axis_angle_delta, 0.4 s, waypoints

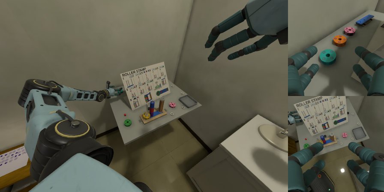R 447 75 532, 42 50 -76, 76 -65 0, 42, tips 19 -29 131, 19 29 131, -19 29 131, -19 -28 131. L 474 675 89, 87 29 -39, 31 -95 0, 64, tips 19 40 131, 19 -40 131, -19 -40 131, -19 40 131. Base. Head 40 41. Camera 116 57 606, 57 49 -66, 65 -76 0

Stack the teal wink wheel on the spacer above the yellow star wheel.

right position: 0.0 0.0 0.0; gripper: 4.2; index: 0.0 0.0 0.0; middle: 0.0 -0.1 -0.1; ring: 0.0 0.0 0.0
left position: 5.7 4.7 -1.6; rotation: 0.00 0.08 1.00 9.8; gripper: 6.4; thumb: 0.0 0.0 0.0; index: 0.0 0.0 0.0; middle: 0.0 0.1 0.1; ring: 0.0 -0.1 0.1
base: 0.0 0.0 0.0
